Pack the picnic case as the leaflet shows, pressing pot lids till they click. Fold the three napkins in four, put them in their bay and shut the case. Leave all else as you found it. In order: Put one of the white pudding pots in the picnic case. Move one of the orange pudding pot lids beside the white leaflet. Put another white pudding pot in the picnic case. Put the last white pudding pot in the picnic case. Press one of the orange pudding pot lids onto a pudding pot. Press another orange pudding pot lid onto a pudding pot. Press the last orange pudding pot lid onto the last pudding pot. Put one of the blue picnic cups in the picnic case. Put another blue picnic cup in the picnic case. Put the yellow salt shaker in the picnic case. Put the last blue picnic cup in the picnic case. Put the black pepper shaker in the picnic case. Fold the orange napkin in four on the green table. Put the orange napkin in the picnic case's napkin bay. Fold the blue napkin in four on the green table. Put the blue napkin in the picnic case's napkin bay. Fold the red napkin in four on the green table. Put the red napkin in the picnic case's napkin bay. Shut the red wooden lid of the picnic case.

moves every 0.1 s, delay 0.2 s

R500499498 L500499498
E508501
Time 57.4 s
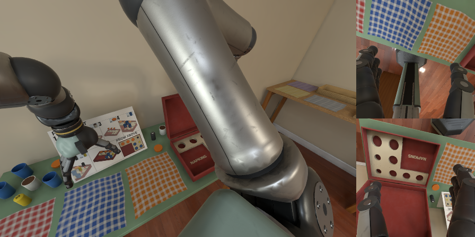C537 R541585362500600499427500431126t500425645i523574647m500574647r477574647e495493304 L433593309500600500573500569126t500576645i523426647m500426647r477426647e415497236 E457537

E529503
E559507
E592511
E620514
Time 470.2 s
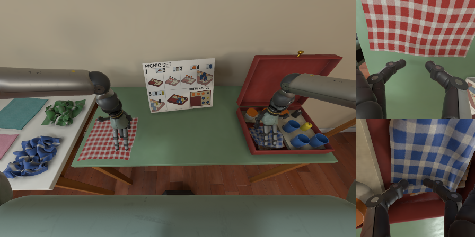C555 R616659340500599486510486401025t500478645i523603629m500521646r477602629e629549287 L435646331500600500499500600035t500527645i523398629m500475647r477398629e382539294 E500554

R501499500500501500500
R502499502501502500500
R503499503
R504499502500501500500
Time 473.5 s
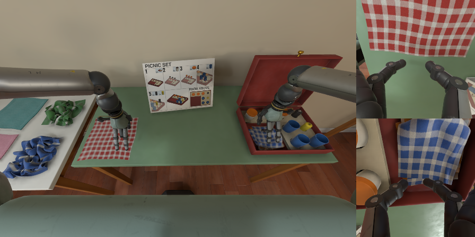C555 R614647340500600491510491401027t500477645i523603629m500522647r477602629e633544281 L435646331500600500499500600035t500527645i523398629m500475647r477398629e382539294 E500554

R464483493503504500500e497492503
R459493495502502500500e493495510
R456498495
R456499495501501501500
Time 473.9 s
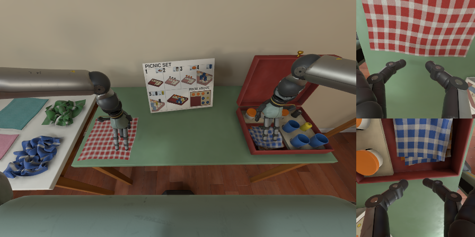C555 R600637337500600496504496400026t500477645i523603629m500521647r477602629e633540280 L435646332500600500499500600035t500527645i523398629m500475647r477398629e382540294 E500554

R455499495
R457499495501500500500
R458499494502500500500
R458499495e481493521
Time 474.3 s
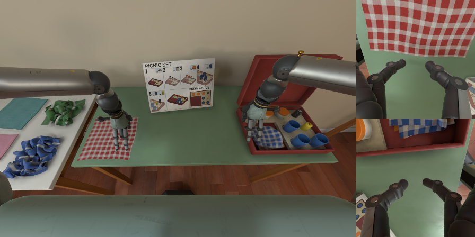C555 R581636335500600497503497400026t500477645i523603629m500521647r477602629e628539288 L435646332500600500499500600035t500527645i523398629m500475647r477398629e382539294 E500554

R465500496501501501500e479488520
R472499496e482491516
R479499496
R486499497
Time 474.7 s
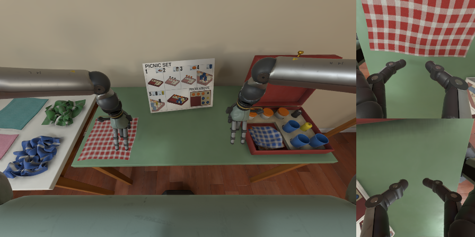C555 R565637333500600500501500400026t500477645i523603629m500521647r477602629e620536296 L435647331500600500499500600035t500527645i523398629m500475647r477398629e382540294 E500554

R493500498
hold
hold
hold
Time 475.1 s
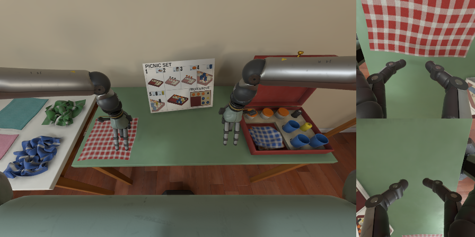C555 R560637333500600500501500400026t500477645i523603629m500521647r477602629e618536298 L435647331500600500499500600035t500527645i523398629m500475647r477398629e382540294 E500554

hold
hold
R501499500
hold
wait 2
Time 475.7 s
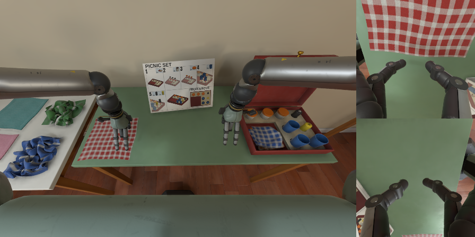C555 R560637333500600500501500400026t500477645i523603629m500521647r477602629e618536297 L435647331500600500499500600035t500527645i523398629m500475647r477398629e382540294 E500554

B500503500
B500513500
B500526501
B500539501
B500549501
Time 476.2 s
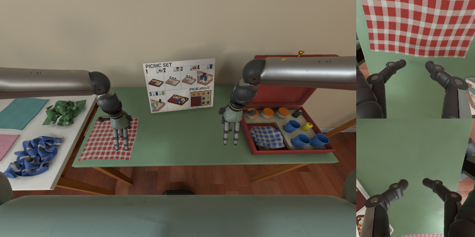C555 R559637333499600500501500400026t500477645i523603629m500521647r477602629e613536298 L434646331499600500499500600035t500527645i523398629m500475647r477398629e378540294 E500554

B500556501
B500561501
B500561501
B499558501
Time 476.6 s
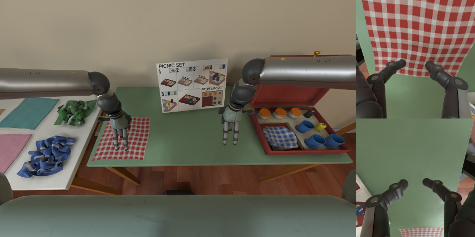C555 R560637333500600500502500400026t500477645i523603629m500521647r477602629e614536298 L434647331500600500499500600035t500527645i523398629m500475647r477398629e378540294 E500554

B499552501
B500543501
B500532501
B500519500
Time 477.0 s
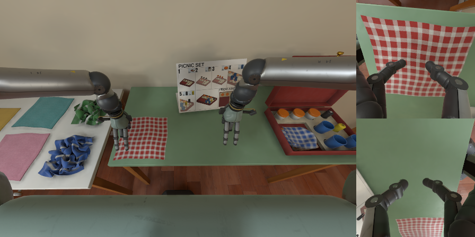C555 R560637333500600500501500400026t500477645i523603629m500521647r477602629e617536298 L435647332500600500499500600035t500527645i523398629m500475647r477398629e381540294 E500554

hold
hold
hold
hold
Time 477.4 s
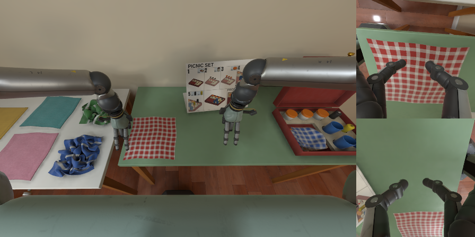C555 R561637333500600500501500400026t500477645i523603629m500521647r477602629e619536297 L436647332500600500499500600035t500527645i523398629m500475647r477398629e384540294 E500554

hold
hold
hold
R501499499
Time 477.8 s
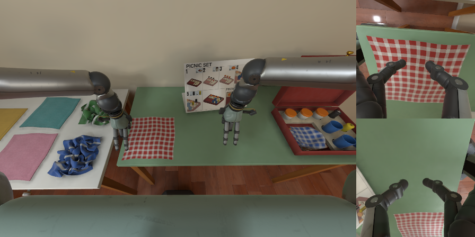C555 R560637333500600500502500400026t500477645i523603629m500521647r477602629e618536298 L435647331500600500499500600035t500527645i523398629m500475647r477398629e382540294 E500554

hold
hold
R494500499t500498500m500503500 L500500499
R486501499t500496500m500505500
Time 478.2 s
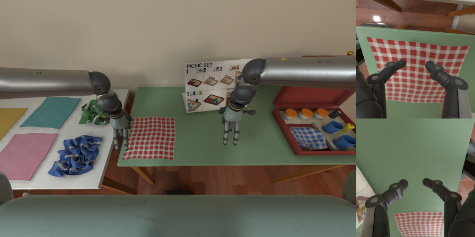C555 R560637333500600500501500400026t500477645i523603629m500521647r477602629e618536297 L435647331500600500499500600035t500527645i523398629m500475647r477398629e382540294 E500554

R479503499 L500501500
R474504499 L501501500
R468505499 L501501500
R463506499 L501501500
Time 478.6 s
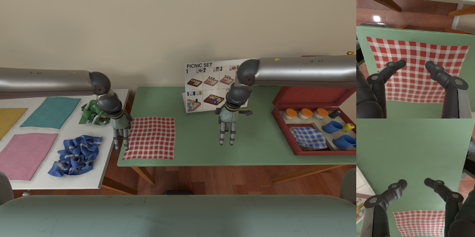C555 R553638333500600500501500400033t500474645i523603629m500525647r477602629e612537303 L435647332500600500499500600035t500527645i523398629m500475647r477398629e382540294 E500554

R459506498 L500501500
R459506499e466502519 L500501501
R458506499 L501502501
R460506499500501501500 L502502500500501500500
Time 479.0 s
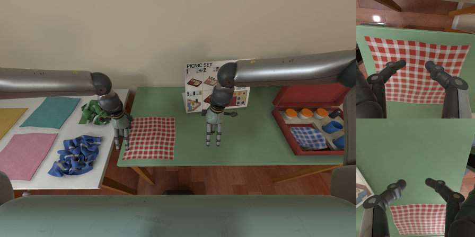C555 R537641333500600500501500400034t500473645i523603629m500526647r477602629e598539311 L435648332500600500499500600035t500527645i523398629m500475647r477398629e383540295 E500554

R459506498 L502501500
R460506498501500500500 L502501500
R460507498501500500500 L501501500
R460507499 L501501500
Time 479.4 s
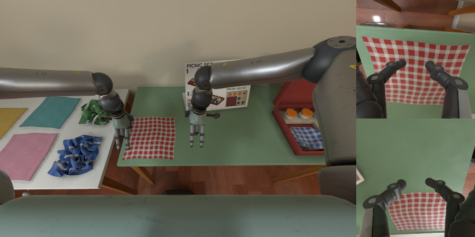C555 R518644332500600499500499400034t500473645i523603629m500526647r477602629e581542317 L436649333500600500499500600035t500527645i523398629m500475647r477398629e384541295 E500554

R462508499
R465508499 L502500500
R470508499 L502500500
R476507499e475506501 L502500500
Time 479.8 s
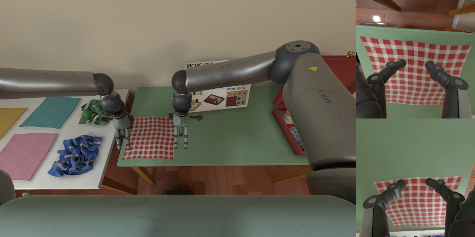C555 R501647332500600500500500400034t500473645i523603629m500526647r477602629e565546320 L436649333500600500500500600035t500527645i523398629m500475647r477398629e384541296 E500554

R483505499e481504500
R489504499e487502500 L501500499
R495502499 L501500499
hold
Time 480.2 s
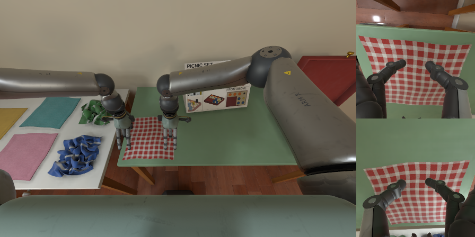C555 R491651332500600500501500400034t500473645i523603629m500526647r477602629e556548320 L437650334500600500500500600035t500527645i523398629m500475647r477398629e385541296 E500554

hold
hold
hold
R501504499 L501504499
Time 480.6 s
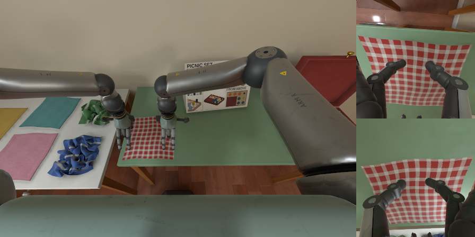C555 R490651332500600500501500400034t500473645i523603629m500526647r477602629e556548320 L436650334500600500500500600035t500527645i523398629m500475647r477398629e385541296 E500554

R501509499 L500509500
R502511499 L500511500
R502511499 L501511500
R502512499 L501511499
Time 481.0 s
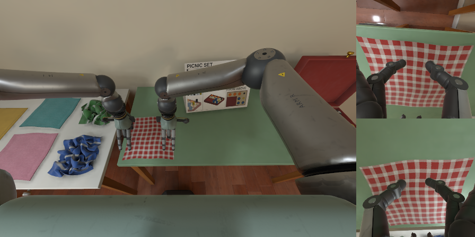C555 R490654332500600500501500400034t500473645i523603629m500526647r477602629e556550320 L436653334500600500500500600035t500527645i523398629m500475647r477398629e385543297 E500554

R502512499 L501511499
R501511499 L501511499
R501510499 L500511499
R501510499 L500510499
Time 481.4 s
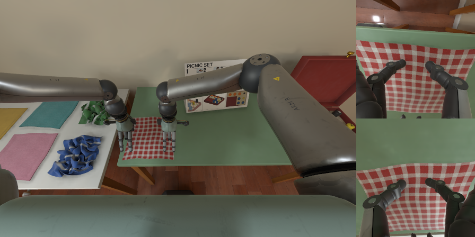C555 R491659332500600500501500400034t500473645i523603629m500526647r477602629e555553320 L436658334500600500500500600035t500527645i523398629m500475647r477398629e386547298 E500554

R501509499 L501508499
R502505499 L501505499
hold
hold
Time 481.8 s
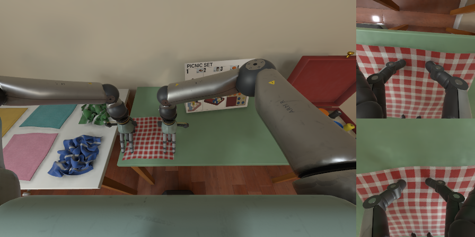C555 R490663332500600500501500400034t500473645i523603629m500525646r477602629e554556320 L436663334500600500500500600035t500527645i523398629m500474647r477398629e387549299 E500554

hold
Rt500503500m500497500 Lt500496500m500504500
Rt500505500m500496500 Lt500495500m500505500
Lm500505500
Rt500505500m500496500 Lt500495500m500505500
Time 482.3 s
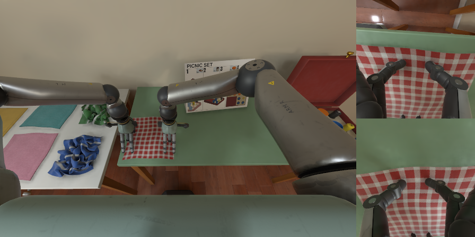C555 R491663333500600500501500400031t500475645i523603629m500524646r477602629e554556320 L436663335500600500500500600031t500525645i523398629m500477647r477398629e387549299 E500554

Rt500505500m500496500 L500501498t500495500m500505500
Rt500505500 Lm500505500
Rt500505500m500496500 Lt500496500m500505500
Rt500505500 Lt500496500m500505500
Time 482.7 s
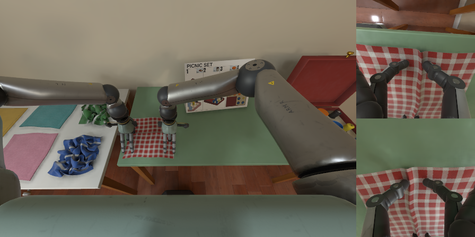C555 R491663333500600500501500400022t500480645i523603629m500520646r477602629e554556320 L436663335500600500500500600021t500520645i523398629m500482647r477398629e387549299 E500554

Rt500504500m500496500 Lt500496500m500505500
Rt500504500 Lt500496500m500505500
Rt500504500m500496500 Lt500496500m500505500
Rt500504500 Lt500496500m500505500
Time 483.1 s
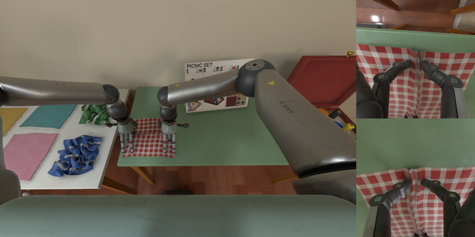C555 R491663333500600500501500400013t500485645i523603629m500516646r477602629e554556320 L436663334500600500500500600011t500517644i523398629m500487646r477398629e387549299 E500554

Rt500504501m500497501 Lt500496500m500505500
Rt500504501m500497501 Lm500505500
Rt500504500m500496500 Lt500497500m500504500
Rt500505500m500495500 Lt500497500m500504500
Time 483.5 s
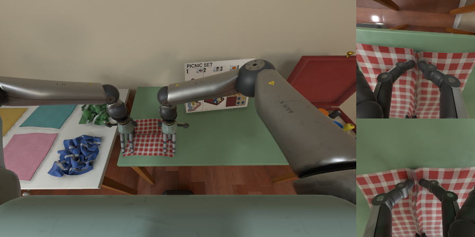C555 R491663333500600501501501400006t500489645i523603629m500513647r477602629e554556320 L436663334500600500500500600002t500512644i523398629m500493646r477398629e387549299 E500554

Rt500505500m500495500 Lt500496500m500505500
Rt500505500m500495500
Rt500505500m500495500 L500501499500500500500t500499500m500502499
Rt500502499m500498499 Lt500495498i500502501m500508496r500502502
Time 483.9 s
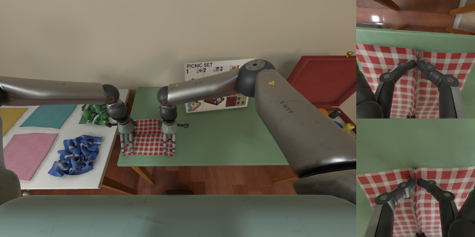C555 R491663333500600501501501400000t500492646i523603629m500510647r477602629e554556320 L436663335500600500500500600000t500512645i523398629m500495647r477398629e387549299 E500554

Rt500506498i500499501m500492497r500499501 Lt500492497i500506505m500513494r500504504
Rt500509496i500495504m500487494r500495504 Lt500491497i500506505m500514494r500506505
Rt500510496i500494505m500485494r500494505 Li500506505r500506505
Ri500494505r500494505 Li500506505r500506505
Ri500494505r500494505 Li500507505r500506505
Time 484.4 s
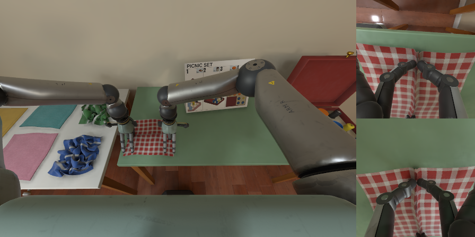C555 R491663333500600500501500400000t500493646i523600631m500510647r477600631e554556320 L436663335500600500500500600000t500511645i523403634m500494647r477402633e387549299 E500554

Ri500494505r500493505 Li500507504r500507505
Ri500493505r500493505 Li500507504r500507505
R501499499i500493504r500493504 L500499499i500507504
R501494499i500493504r500493504 L500494499i500507504r500505503
